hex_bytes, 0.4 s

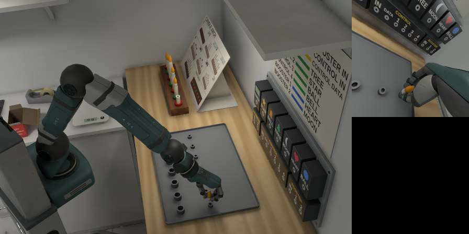R 36 1078 867, 0 100 0, 96 0 -28, 10, tips 15 32 124, 24 57 126, 6 57 125. Base. Camera 1131, -5 64 77, 100 7 0

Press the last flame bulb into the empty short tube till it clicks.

B996326A57F37FA62BEED800800800800800800800800800800800800
